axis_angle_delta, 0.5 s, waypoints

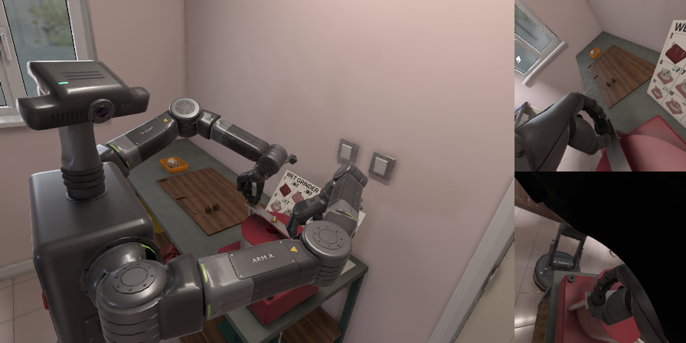R 502 -107 286, -1 1 -100, -85 52 1, 26, tips 16 25 125, 24 67 126, 6 66 126, -10 40 66, -21 39 60. L 498 146 289, 1 0 -100, 0 -100 0, 27, tips 15 -25 125, 24 -67 125, 6 -67 126, -10 -41 66, -22 -39 60. Base. Camera -46 -549 812, 56 71 -43, 80 -59 8

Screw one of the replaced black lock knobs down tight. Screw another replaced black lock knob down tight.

right position: 0.1 -0.1 0.1; rotation: -0.05 -0.02 -1.00 19.3; gripper: 0.8; thumb: 0.1 2.5 -0.8; index: -0.2 -1.2 -0.4; middle: 0.0 -1.0 -0.5; ring: 0.0 0.0 -0.4; little: 0.0 0.0 -0.3
left position: -0.1 0.0 0.0; rotation: 0.01 0.02 -1.00 19.3; gripper: 0.9; thumb: 0.2 -1.7 -0.5; index: -0.1 0.8 -0.2; middle: 0.0 0.8 -0.4; ring: 0.0 0.0 -0.4; little: 0.1 0.0 -0.3
base: 0.0 0.0 0.0
